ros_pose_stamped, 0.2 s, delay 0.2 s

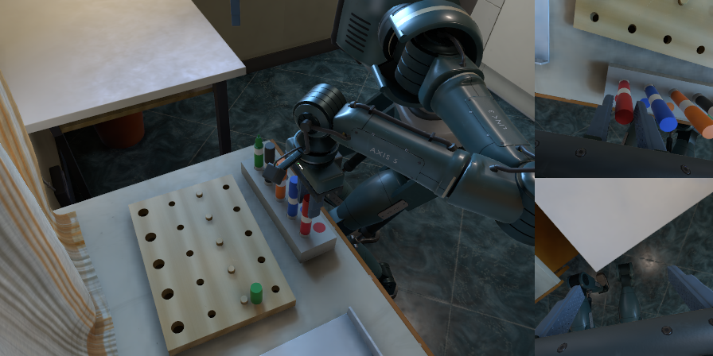R 372 -187 223, 0 0 -100, 0 -100 0, 110. L 260 370 131, 0 0 -100, 36 -93 0, 28. Base. Camera 375 849 727, -6 -67 -74, -100 7 1
right_pose: {position: {x: 0.3723, y: -0.1869, z: 0.2225}, orientation: {x: -1.000, y: 0.000, z: 0.000, w: 0.000}}
right_gripper: {position: 0.1100}
left_pose: {position: {x: 0.2595, y: 0.3698, z: 0.1313}, orientation: {x: -0.983, y: -0.184, z: 0.001, w: 0.001}}
left_gripper: {position: 0.0279}
base: {forward: 0.0000, left: 0.0000, turn_left: 0.000}

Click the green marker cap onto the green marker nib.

right_pose: {position: {x: 0.3723, y: -0.1867, z: 0.2224}, orientation: {x: -1.000, y: 0.000, z: 0.000, w: 0.000}}
left_pose: {position: {x: 0.2604, y: 0.3701, z: 0.1391}, orientation: {x: -0.983, y: -0.184, z: 0.001, w: 0.001}}
base: {forward: -0.0001, left: 0.0000, turn_left: 0.000}
